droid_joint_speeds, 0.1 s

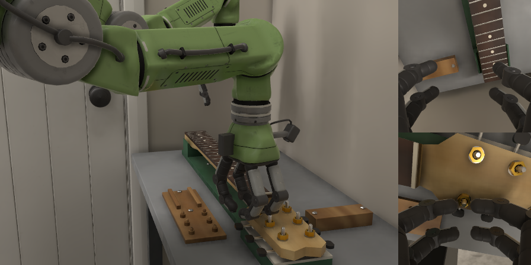R joints -26 -37 80 48 144 111 -117, 389 -49 916, -1 0 -100, 29 -96 0, 13, tips 18 -15 131, 18 14 130, -18 14 131, -18 -14 130. L joints 28 3 45 65 119 149 76, 482 412 1015, 0 0 -100, -97 26 0, 66, tips 19 41 146, 18 -41 146, -18 -41 146, -18 41 146. Torso joints 848. Base. Camera 159 -706 1222, 22 94 -24, 97 -23 0

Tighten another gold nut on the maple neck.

[0.04, 0.00, 0.03, -0.07, 0.01, -0.04, -0.53, 0.89, 0.000, 0.000, 0.000, 0.000, 0.000, 0.000, 0.000, 0.000, 0.000, 0.000, 0.000, 0.000, 0.00, -0.01, 0.01, 0.00, 0.00, 0.00, -0.01, 0.47, 0.000, 0.000, 0.000, 0.000, 0.000, 0.000, 0.000, 0.000, 0.000, 0.000, 0.000, 0.000, 0.000, 0.000, 0.000, 0.00]
